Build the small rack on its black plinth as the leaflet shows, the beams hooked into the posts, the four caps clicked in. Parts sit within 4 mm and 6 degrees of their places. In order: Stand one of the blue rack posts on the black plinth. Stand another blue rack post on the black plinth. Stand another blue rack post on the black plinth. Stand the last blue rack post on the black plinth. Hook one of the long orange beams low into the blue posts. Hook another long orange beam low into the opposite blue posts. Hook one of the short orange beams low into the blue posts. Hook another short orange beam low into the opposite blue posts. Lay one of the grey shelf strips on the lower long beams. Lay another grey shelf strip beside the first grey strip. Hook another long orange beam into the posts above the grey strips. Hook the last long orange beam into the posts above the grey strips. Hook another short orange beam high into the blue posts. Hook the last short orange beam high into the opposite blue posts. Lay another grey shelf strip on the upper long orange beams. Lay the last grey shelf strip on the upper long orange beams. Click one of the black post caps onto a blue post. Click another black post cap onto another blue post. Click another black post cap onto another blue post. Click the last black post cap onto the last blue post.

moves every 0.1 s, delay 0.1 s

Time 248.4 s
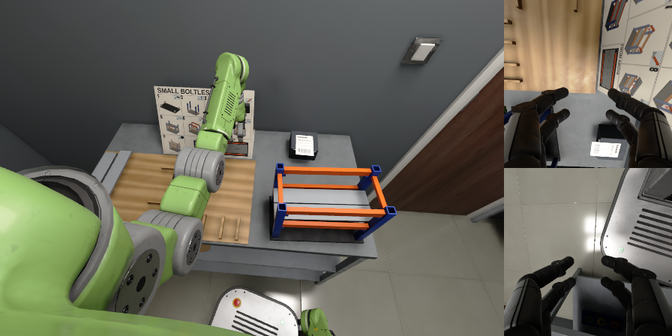C555 R560780240518598492402518502040t518472647i518528647m482528647r482472647e545649211 L484650391499600500506500600057t519537646i518463646m482464646r482537647e464605318 E520555

B488550500
B488547500
B490540500
B493528500
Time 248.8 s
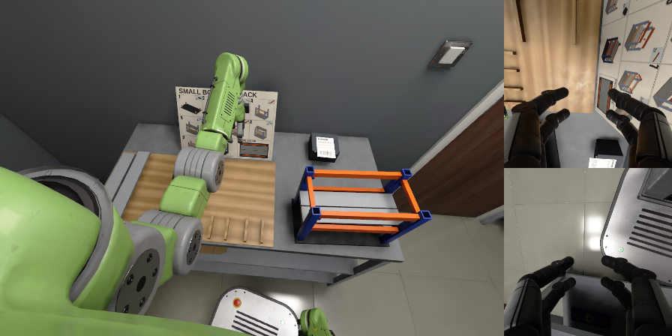C555 R565779239520598492402520502040t518472647i518528647m482528647r482472647e552649210 L487651391501600499506501600057t519537646i518463646m482464646r482537647e471605317 E520555

B497514500
hold
hold
hold
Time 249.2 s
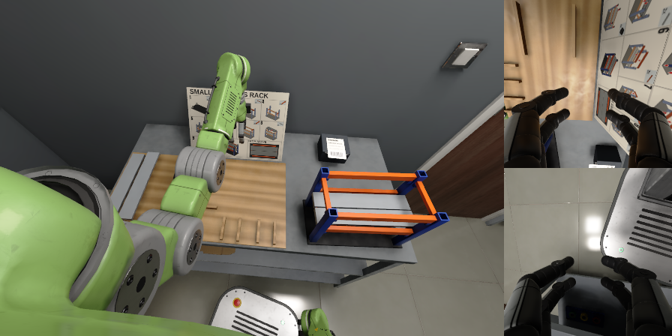C555 R564779239519598492402519502040t518472647i518528647m482528647r482472647e552649211 L487651391500600499506500600057t519537646i518463646m482464646r482537647e472605318 E520555

hold
hold
hold
hold
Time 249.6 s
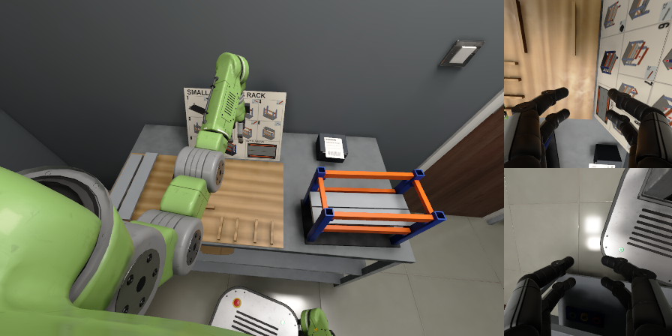C555 R563779240519598492402519502040t518472647i518528647m482528647r482472647e551649211 L486650391500600500506500600057t519537646i518463646m482464646r482537647e471605318 E520555

hold
hold
L493500499500497500500
L482502499500494500500
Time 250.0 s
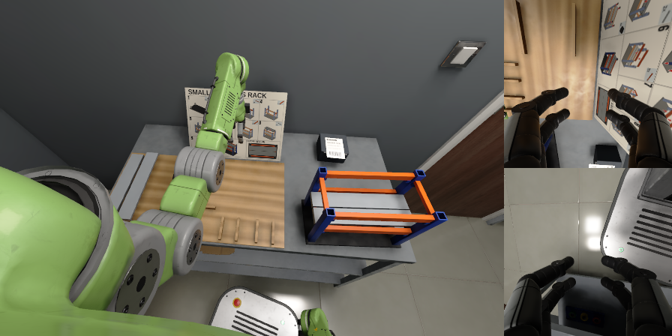C555 R563779240519598492402519502040t518472647i518528647m482528647r482472647e551649211 L486651391500600499506500600057t519537646i518463646m482464646r482537647e470605318 E520555

L469504499500489500500
L459506499500485500500
L449507498500482500500
L442509495500480500500
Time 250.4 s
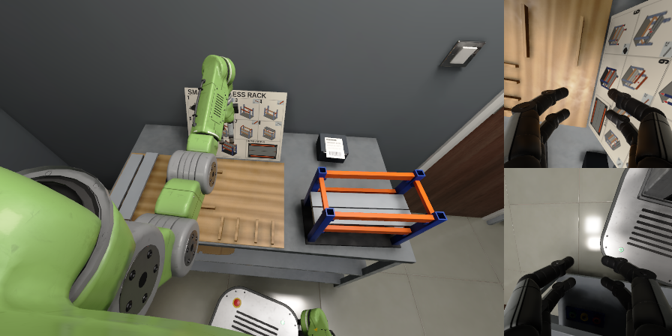C555 R563779240519598492402519502040t518472647i518528647m482528647r482472647e551649211 L471653391501600500487500599057t519537646i518463646m482464646r482537647e462608316 E520555

L440509492500478501500
L440509488500477501500
L441509485500477501500
L442509483500477500500
